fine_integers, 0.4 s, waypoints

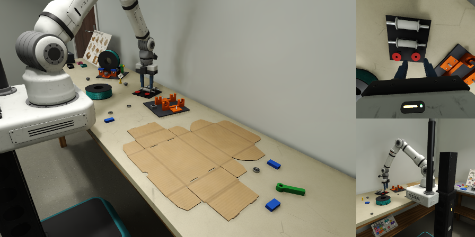R 554 191 884, 0 0 -100, 53 -85 0, 42. Base. Camera -55 -822 1294, 57 68 -46, 78 -62 5
55361,19110,88417,-30167,-8716,44,4185,0,0,0

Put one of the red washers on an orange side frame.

55388,19115,84438,-30168,-8711,45,4186,-3,0,0
